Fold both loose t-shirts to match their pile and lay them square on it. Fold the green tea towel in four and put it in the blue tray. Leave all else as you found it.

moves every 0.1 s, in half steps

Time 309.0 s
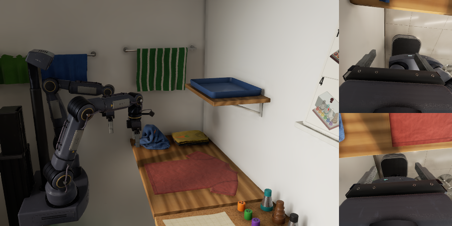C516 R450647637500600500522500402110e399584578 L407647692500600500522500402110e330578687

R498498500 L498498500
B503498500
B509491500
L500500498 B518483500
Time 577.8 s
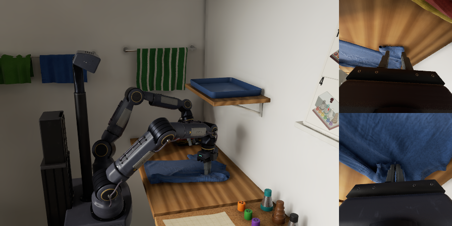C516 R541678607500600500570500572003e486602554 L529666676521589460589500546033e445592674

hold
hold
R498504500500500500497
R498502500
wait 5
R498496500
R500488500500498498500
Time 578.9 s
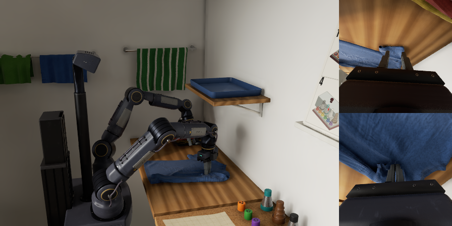C516 R541678608500600500570500572003e486602554 L529666676521589460589500546033e445592674

R502480504500496498500
R501474506500496496500
R501474510500496496500
R503476512500494496500
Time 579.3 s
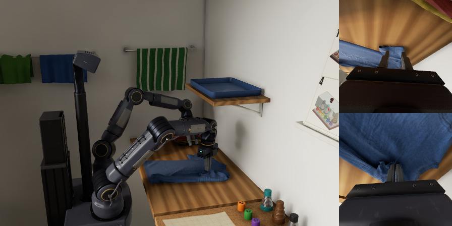C516 R541673609503600500567498574003e485601554 L529665676521589460589500546033e445592674

R504484517500492496500
R504490519500492496500
R506492523500490496500
R507494527501488494500
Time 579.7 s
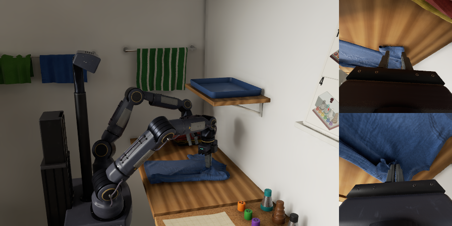C516 R543671614505600501562496579003e485602557 L529665676521589460589500546033e445592674

R505498527501488494500
R504502522500490496500
R502508520500490498500
R502512520500492498500
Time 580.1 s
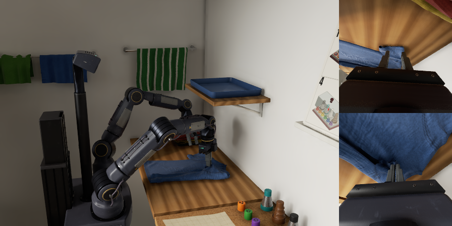C516 R544672619508600501555495583003e486603561 L529666676521589460589500546033e445592674

R503512514500494498500
R501510510500494498500
R500506504
hold
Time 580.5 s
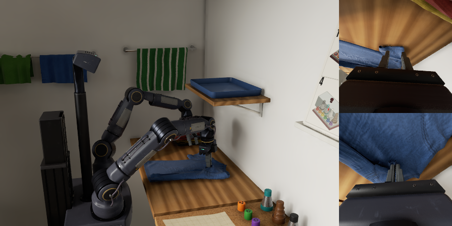C516 R544674621509600501553494585003e487605562 L529666676521589460589500546033e445592674

hold
hold
R494502495502502500500
R493506493502504500510
R493508493500504500505
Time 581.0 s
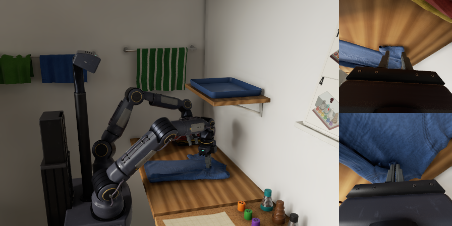C516 R544675620508600502554494584003e487604561 L529666676521589460589500546033e445592674

R493506493500504500516
hold
R498500498
hold
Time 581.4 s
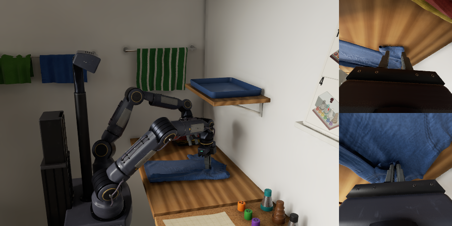C516 R543676620508600502556494583012e487604561 L529666676521589460589500546033e445592674

hold
hold
R498498500500500500507
hold
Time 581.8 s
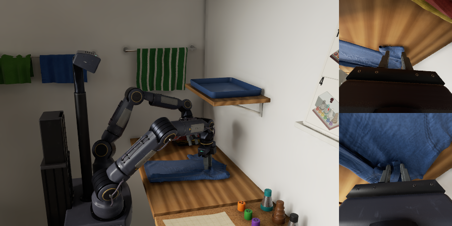C516 R543676620508600502556494583026e487604561 L529666676521589460589500546033e445592674

hold
hold
R496482498500502500500 L498500498
R494466497500504500500 L498500498498500500500
R488458499498510498503 L496500498496498498500
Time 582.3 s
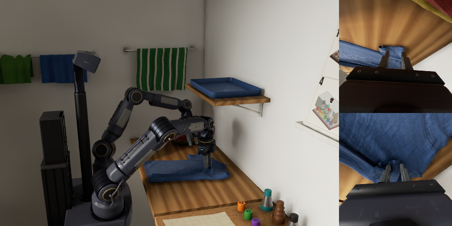C516 R543672620508600502557494582026e486603561 L529666676521589459589500546033e445592675

R482460500496514498500 L498500498496498498500
R466464501494520499500 L498500496494498497500
R449474503492526499500 L498502496494498497500
R433480505490526499500 L498502496494498495500
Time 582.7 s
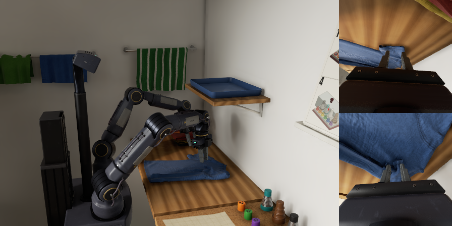C516 R536665620509600496568496573026e481598562 L529666675523587456588500548033e445592676

R421482508488526499500 L498500496494498495500
R417486510488528499500 L498502496494498497500
R412490513488528499500 L500502496494498497500
R414492514488528499500 L500502496494498495500
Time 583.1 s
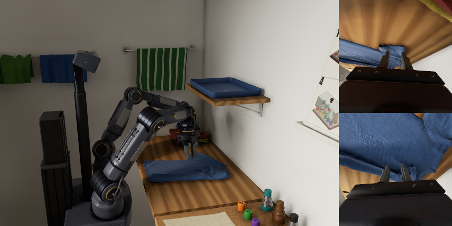C516 R518662623509599486582501558029e473592565 L529667675526584453587500549033e444592677

R422496514490526499500 L498502496496498496500
R428498515488520497500 L499502494496498498500
R430502517488516495500 L501502494496500498500
R430504519488512495500 L500502496496500498500
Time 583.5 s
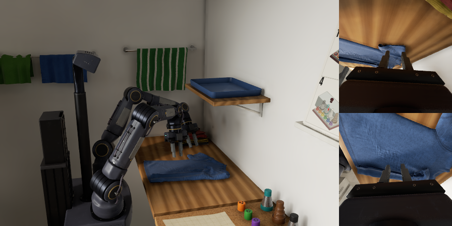C516 R502662626509597476590503544029e467590569 L529668674529582450587500550033e444592678

R432506521486512495500 L498502496496498498500
R435508524486514495500 L499502494496498498500
R433512525488514495500 L499502494496500498497
R435514526488512495500 L501502494496500498500
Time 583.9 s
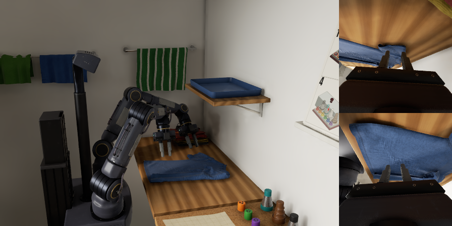C516 R488664632510594466594502534029e463590578 L529669673530580448586500550033e443592679

R437516528488512495500 L501502494
R439518530488512495500 L501502494498498498500
R441518526488512495500 L501502494496498498500
R454516522492510495500 L498502496
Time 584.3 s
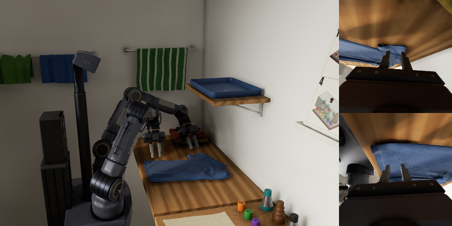C516 R475668638511590457597501525029e458592589 L530669672532578447586500551030e443592679

R468512517494508497500 L498502496498500500500
R483506506
R494502499
hold
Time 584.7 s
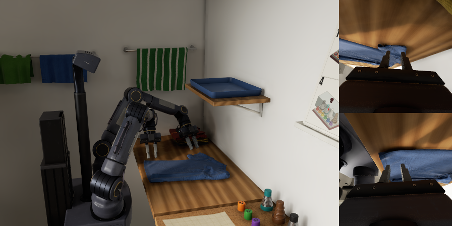C516 R471670640510588454598500522029e457594593 L530670672532578446586500551030e444592679

hold
R494502501498500498500 L502502496
R490508503 L505506492
R485514505494502499500 L507512487
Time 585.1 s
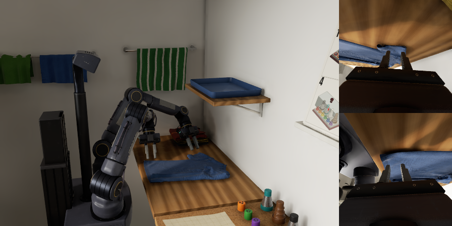C516 R470671641511588453598500522029e456594594 L531671672532578446586500551030e444593679

R481516504492504499500 L510516483502498500500e517506488
R479516508492504499500 L512518483
R481516506494502497500 L512516485502498500500
R483514504496502498500 L509512489
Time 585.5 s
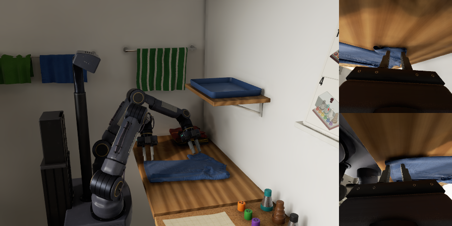C516 R466675642510585448598500520029e455597600 L533675669532578447585500552030e447594677

R488510503496502500500 L507510491
R494504501
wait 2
R498500498 L498498498
hold
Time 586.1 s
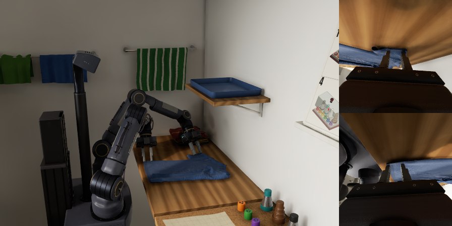C516 R464676643510584446598500519029e455598602 L534676668533578447585500552030e449595677

R498500498 L500500498
R498502498 L500504498
L498506498
R498502498 L498506498
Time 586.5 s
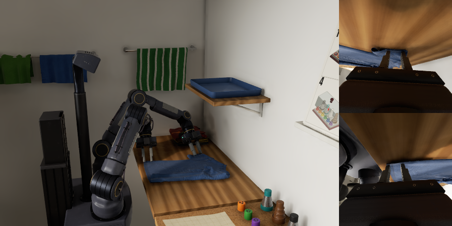C516 R464677643510584446598500519029e455598602 L534677668533578447585500552030e449595677

R498504498 L498504498
R498504498500500500494 L498506498502500500493
hold
hold
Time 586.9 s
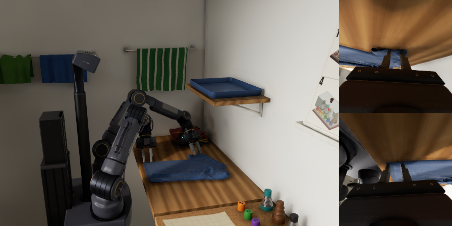C516 R464677643510584446598500519029e455599602 L534677668533578447585499552023e449595677

R500502498 L498504498
hold
hold
R500504498500500500495 L498506498500500502496
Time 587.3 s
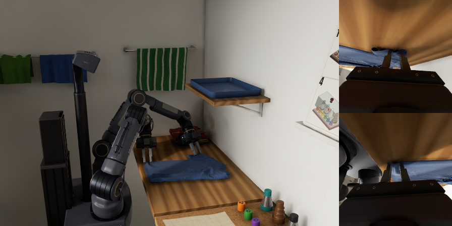C516 R464677643510584446598500519018e455599602 L534677667533578447585500552019e449595677

hold
R504502498502500500495 L498504498502500500494
R506502499
R506504499500500498496 L498504498502500500496
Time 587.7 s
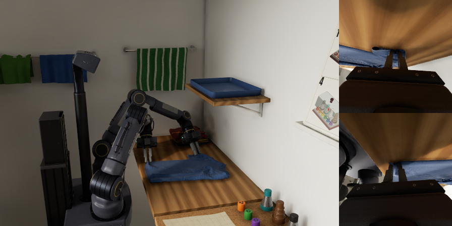C516 R465678643510584447598500519009e455599602 L534677667533578447585500552009e449595677

R506504499
R504502498500500500497 L498506498500500502497
R506502499
R506504499500500500497 L498504498502500500497
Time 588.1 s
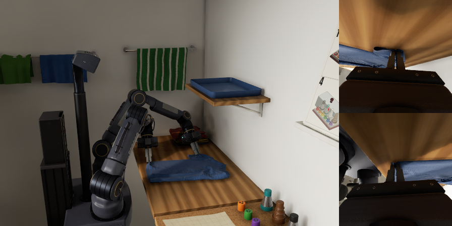C516 R466678644510584446598500519003e456599602 L534677667533578447585500553003e449595677

R506504499 L498504498502500500500
R506502499
hold
R502504498 L498506498
R502504498
hold
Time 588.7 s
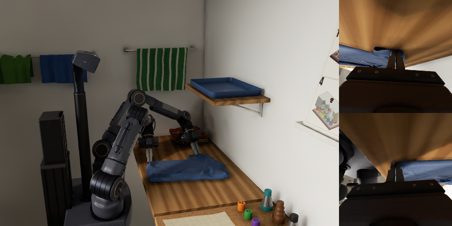C516 R467678644510583446598500519003e456600603 L534677667533578447585500553003e449595677

L498504498
hold
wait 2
Le498504520
Le493506531
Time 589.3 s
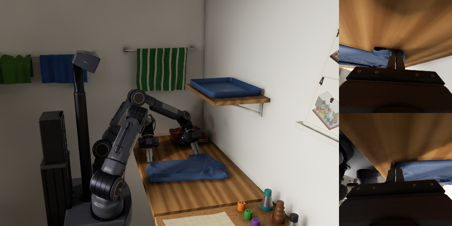C516 R467678644510584446598500519003e456600603 L534677667533579447585500553003e448595678

Le493508531
Le493510529
R500500498504500500500 L498502498504500500500
R500496496510500499500 L498496498508500497500e489496507
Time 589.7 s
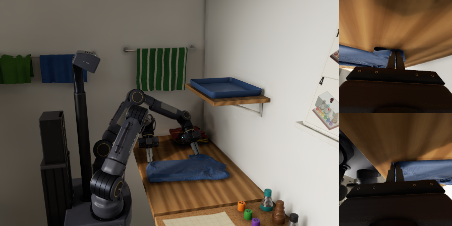C516 R467677644510584447598500519003e456599602 L534677667533579449585499552003e446596684

R501488494514500499500 L498486496517500496500
R499482494520500502500 L499478492521498492500
R499480494522500502500 L501472488525498490500
R499478494524500502500 L501472488525498490500
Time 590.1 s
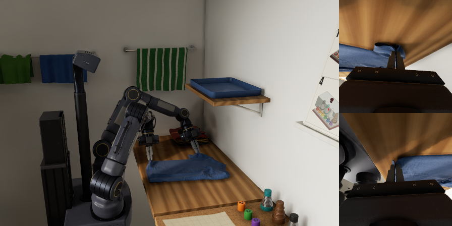C516 R468674643509590458598499519003e457594594 L535673666537584460584487552003e442592680

R499480492524500502500 L501472488525498490500
R499480490524500502500 L502474484527498491500
R499482490524500502500 L500476480527496491500
R499482490524500502500 L500476476527494491500
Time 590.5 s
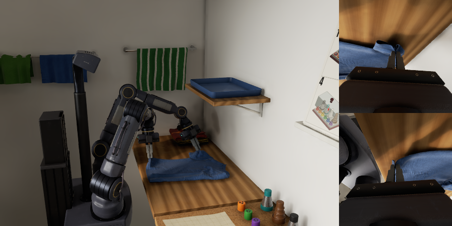C516 R468670641507597477598497519003e456588582 L535667663545587480581470550003e437587673

R499484488524500502500 L501476474527496491500
R499484488524500502500 L501478470527496491500
R501486486524502502500 L501478470525494492500
R502486484526502503500 L501480466526494497500
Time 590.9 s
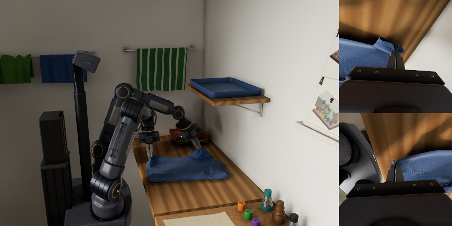C516 R468667639506600495598495517003e456584570 L535663657550587499578456546003e434583663

R500486482526500503500 L504480462528494501500
R500486480526500503500 L502482460528494501500
R500488482526500503500 L502484460528492499500e506504440
R500490480526500503500 L502486458528492499500e509506447
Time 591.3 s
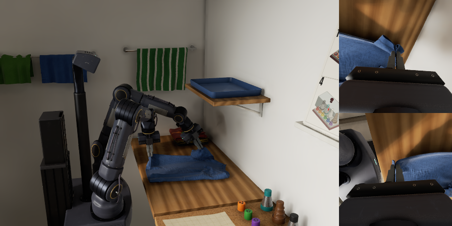C516 R468664635503599515598494517003e453582555 L536659648549585519576448540003e434583649

R500494480526500503500 L502490458526492501500e515510449
R500494480528500503500 L502490456526494503500e519514450
R500496480526500503500 L503492454526494503500e520518444
R500496480526500503500 L503494454528492501500e522522442
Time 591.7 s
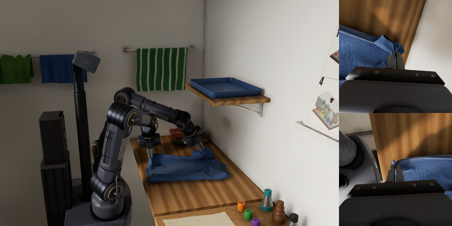C516 R469664631502595532599493515003e447581542 L537658640546581535575443533003e438586638

R500498480526500503500 L502496456528492501500e523524446
R500498480526500503500 L502498456526494503500e526528444
R500500480526500503500 L502502460526494503500e525532446
R500504482526500503500 L502504460528494501500e526538444
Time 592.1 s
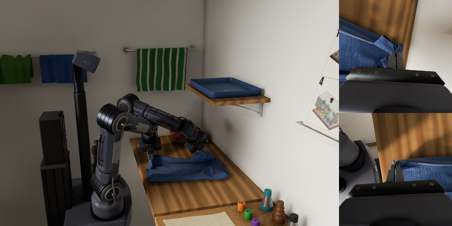C516 R469664626499585552599492514003e440581532 L538658629542571556574438524003e443592626

R500506482526500503500 L502506460526492501500e527542446
R500506482526500503500 L502508460526492503500e529546447
R502508480522500502500 L502512460524494502500e529548451
R502512480518500500500 L502514458520496502500e526548456
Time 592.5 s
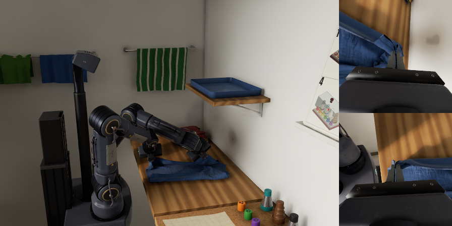C516 R470666622498575566599492512003e434582527 L539660620538561570574435516003e450601615

R500514482516500500500 L502518458516496502500e526548464
R498518482514500501500 L502524460514496501500e529550471
R500522484510500501500 L502530464510498501500e525546474
R499524486 L501530470e520536480
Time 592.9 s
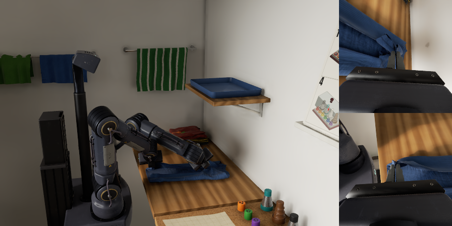C516 R470670617498568573599491511003e433582526 L540666611535555576575435512003e455612608

R499522488502500500500 L500528476502500498500e515528487
R497518492 L499522486
R498510498 L499514492
R498504500
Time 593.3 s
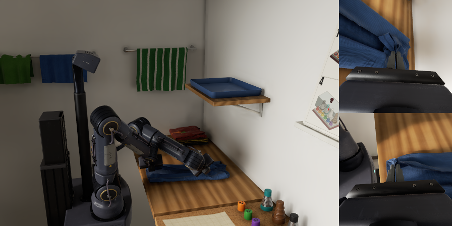C516 R470673616498568573599492511003e435582527 L540670608535554577575434512003e458616606

L498500500
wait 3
R498498504
R497498506 L500498504
hold
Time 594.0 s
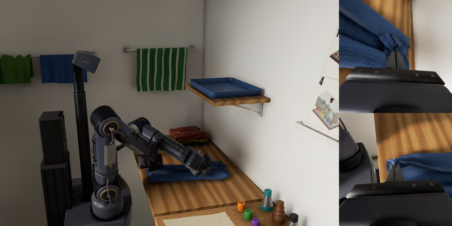C516 R470673616498568573599492511003e435582527 L541670608535554576575434512003e458616605

L498498504
hold
hold
R498500500500500500510 L498498502500500500510
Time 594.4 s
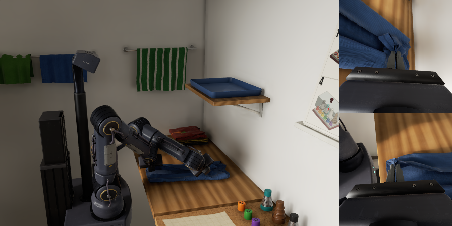C516 R470673616498568573599492511003e435582527 L540670608535554576575434512003e458616606

R498498500500498500512 L498496500500500500512
hold
R498498500500500500519 L496498500500500500519
R498498500 L496498500
